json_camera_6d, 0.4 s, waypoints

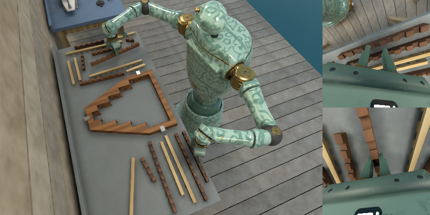R -310 -371 1434, -1 52 86, 55 72 -42, 16. L 179 216 1046, -1 51 86, -22 84 -50, 30. Base. Camera 1080, 1 -52 -86
{"right": {"position": [-0.310, -0.371, 1.434], "rotation": [0.833, -0.469, 0.292, 0.553, 0.717, -0.425], "gripper": 0.016}, "left": {"position": [0.179, 0.216, 1.046], "rotation": [0.976, 0.190, -0.103, -0.216, 0.837, -0.503], "gripper": 0.030}, "base": [0.000, 0.000, 0.000]}

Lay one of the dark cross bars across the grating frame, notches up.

{"right": {"position": [-0.281, -0.344, 1.373], "rotation": [0.712, -0.598, 0.369, 0.702, 0.614, -0.360], "gripper": 0.000}, "left": {"position": [0.179, 0.218, 1.046], "rotation": [0.914, 0.352, -0.201, -0.405, 0.783, -0.472], "gripper": 0.030}, "base": [0.000, 0.000, 0.000]}
